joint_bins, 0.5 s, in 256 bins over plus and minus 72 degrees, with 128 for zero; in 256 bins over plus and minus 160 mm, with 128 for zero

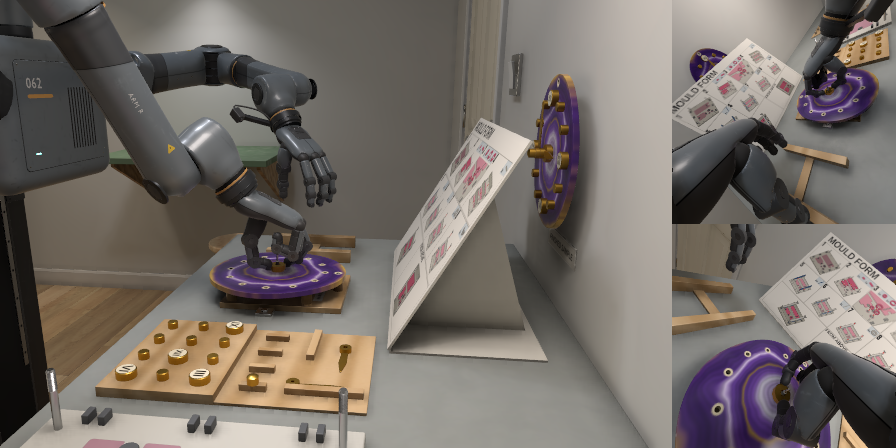R joints 120 53 -146 122 18 -24 122, 532 -79 30, 1 0 -100, 93 37 1, 10, tips 16 27 108, 25 62 109, 6 45 63, -14 42 57. L joints 67 87 -70 115 -89 43 -173, 506 156 102, 0 0 -100, -80 60 0, 82, tips 17 3 124, 28 -96 124, 6 -96 125, -17 -96 121. Torso joints 626. Base. Camera 766 -875 313, -17 95 -25, 98 18 0

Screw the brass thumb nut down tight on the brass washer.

106 112 175 125 206 42 167 0 128 128 128 128 128 128 128 128 128 128 128 128 128 128 128 128 128 128 128 218 128 128 128 128 128 128 128 128 128 128 128 128 128 128 128 128
